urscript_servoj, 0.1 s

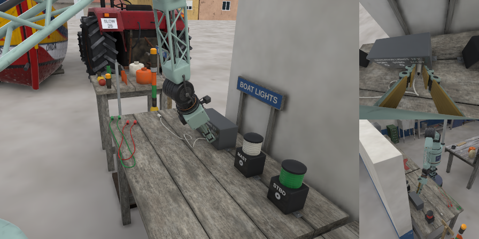R joints 48 59 106 28 -25 -161, 609 -747 67, 25 -57 -78, -95 2 -31, 26. Torso joints 246. Camera -251 -226 599, 83 -36 -42, -39 -92 3
servoj([0.8411, 1.0228, 1.8579, 0.4873, -0.4331, -2.8088])
rq_move(218)
set_torso([0.246])

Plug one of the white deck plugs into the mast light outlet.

servoj([0.8400, 1.0226, 1.8578, 0.4939, -0.4331, -2.8143])
